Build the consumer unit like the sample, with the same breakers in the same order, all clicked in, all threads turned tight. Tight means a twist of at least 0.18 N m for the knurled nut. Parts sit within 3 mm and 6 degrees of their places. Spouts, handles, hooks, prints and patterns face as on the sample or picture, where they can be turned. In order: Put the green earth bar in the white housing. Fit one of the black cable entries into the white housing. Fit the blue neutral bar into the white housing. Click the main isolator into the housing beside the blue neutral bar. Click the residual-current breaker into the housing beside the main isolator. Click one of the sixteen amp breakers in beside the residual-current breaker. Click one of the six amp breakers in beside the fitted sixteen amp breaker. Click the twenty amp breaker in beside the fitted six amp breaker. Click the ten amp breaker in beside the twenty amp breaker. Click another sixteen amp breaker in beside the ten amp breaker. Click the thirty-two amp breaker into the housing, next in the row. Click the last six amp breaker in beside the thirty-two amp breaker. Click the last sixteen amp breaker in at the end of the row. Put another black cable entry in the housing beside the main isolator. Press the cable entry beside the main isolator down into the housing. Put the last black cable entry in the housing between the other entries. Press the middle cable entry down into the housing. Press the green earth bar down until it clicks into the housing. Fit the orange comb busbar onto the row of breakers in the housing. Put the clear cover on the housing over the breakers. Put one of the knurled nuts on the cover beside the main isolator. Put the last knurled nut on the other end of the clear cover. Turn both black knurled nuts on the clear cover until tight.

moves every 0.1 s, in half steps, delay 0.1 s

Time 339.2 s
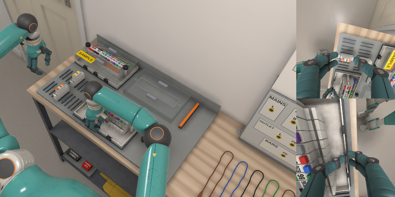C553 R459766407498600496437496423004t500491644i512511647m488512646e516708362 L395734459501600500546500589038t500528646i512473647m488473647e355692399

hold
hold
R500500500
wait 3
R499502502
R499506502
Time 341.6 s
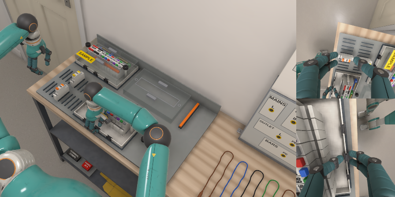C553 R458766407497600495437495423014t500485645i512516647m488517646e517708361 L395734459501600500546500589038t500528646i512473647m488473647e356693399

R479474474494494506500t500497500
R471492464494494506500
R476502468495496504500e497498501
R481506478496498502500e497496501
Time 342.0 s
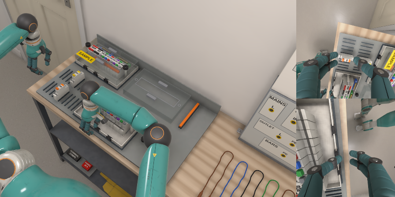C553 R453762401494599491440490421018t500483645i512517647m488517647e516707361 L395734459501600500546500589038t500528646i512473647m488473647e356693399

R490504489
hold
Rt500499500
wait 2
Rt500491500i500509499m500509500
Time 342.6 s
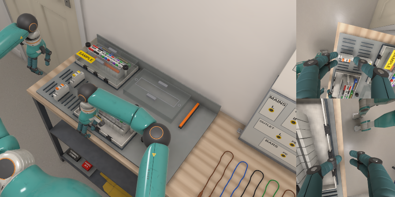C553 R452763399494599490440488421019t500482645i512517647m488517647e516706361 L395734459501600500546500589038t500528646i512473647m488473647e355693399

Rt500483500i500517499m500517500
Rt500481501i500519500m500519500
hold
Rt500494500i500507500
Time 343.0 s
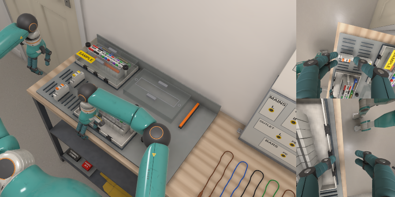C553 R452763399494599490440488421055t500463646i512535647m488535647e516706361 L395734459501600500546500589038t500528646i512473647m488473647e355693399

hold
hold
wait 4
R501502498500498500500
R501510498
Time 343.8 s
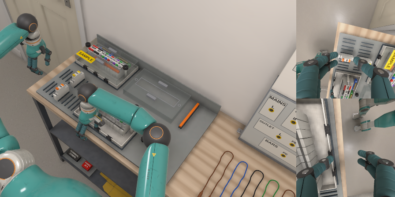C553 R452763399494599490441488420060t500461645i512538647m488538647e516706361 L395734459501600500546500589038t500528646i512473647m488473647e355693399

R500518500
R498520499
R498522499
R498526499
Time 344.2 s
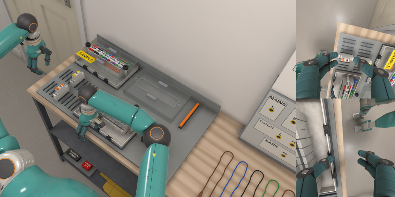C553 R452766399494599491441489420059t500461645i512538647m488538647e516708362 L395734459501600500546500589038t500528646i512473647m488473647e355692399

R498524499
R498524499t500499501
R498526499
R498526496t500498502
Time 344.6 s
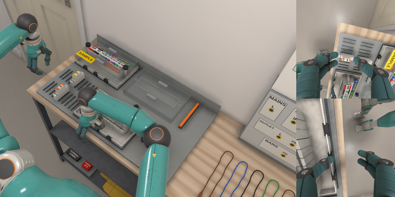C553 R452767399495600493440491420058t500462644i512538647m488538647e516708362 L395734459501600500546500589038t500528646i512473647m488473647e355692399

R498526496t500497502
hold
Rt500497502
R498518499
R498508499t500497503
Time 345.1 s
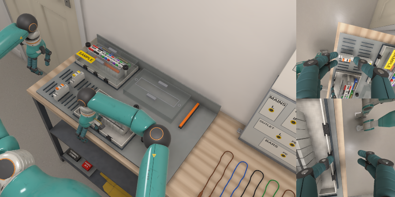C553 R452767399496600494440492420059t500462645i512538647m488538647e516708362 L395734459501600500546500589038t500528646i512473647m488473647e355693399

R500500500t500497502
R500492500t500497502
R500488500
R500486500t500500499
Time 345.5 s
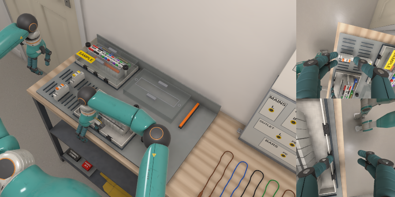C553 R452766399494599491441489420062t500459647i512538647m488538647e516708362 L395734459501600499546500589038t500528646i512473647m488473647e355693399

Rt500502498
hold
R500500500
hold
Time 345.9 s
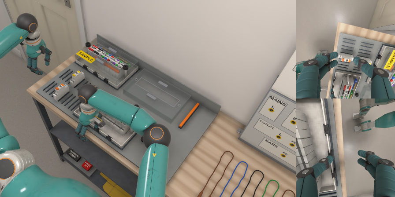C553 R452764399494599490441488420060t500461645i512538647m488538647e516708362 L395734459501600500546500589038t500528646i512473647m488473647e355693399

hold
R500488500t500492500i500508500m500509500
R502474501t500490500i500510500m500510500
R508454505e499470494
R518438512497500501500e501464491
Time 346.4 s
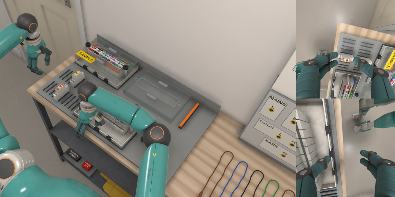C553 R453759399494599490441488420077t500452646i512546647m488546647e516704361 L395734459501600500546500589038t500528646i512473647m488473647e355692399

R535438520496500502500
R550452530495500504500
R567470541495502504500
R581492548495502504500
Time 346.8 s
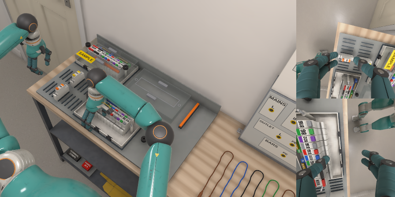C553 R463748405491599487441484421079t500451645i512548647m488547647e519701360 L395734459501600500546500589038t500528646i512473647m488473647e355693399

R586510551495500504500
R585526550493500503500e509518501
R568544539494500501500
R545552527497500501500
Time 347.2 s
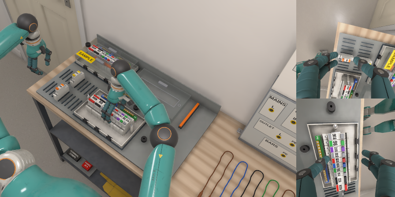C553 R481753415488598482441478422080t500451645i512548647m488547647e522706360 L395734459501600500546500589038t500528646i512473647m488473647e356693399

R522544514499500502500
R508530505
R502516501
hold
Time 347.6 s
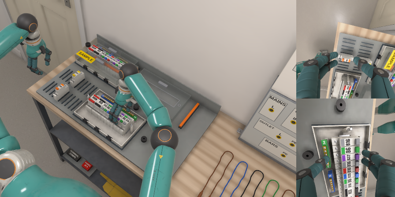C553 R484760417487597481442477422080t500451645i512548647m488547647e523710361 L395734459501600500546500589038t500528646i512473647m488473647e356693399

hold
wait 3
R500500500503498499500
R500508500
R499518497500500500500
